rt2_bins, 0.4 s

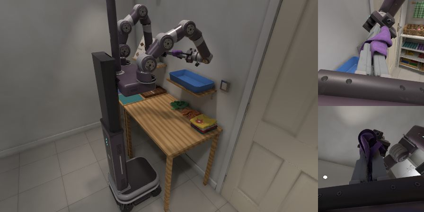R 427 -47 620, -36 93 -3, -65 -28 -71, 12. L 416 -14 623, 56 -83 -6, -80 -52 -29, 7. Base. Camera -447 -1107 951, 48 72 -50, 84 -54 2

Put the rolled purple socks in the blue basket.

0 128 128 128 128 128 128 239 128 128 128 128 128 128 224 128 128 128
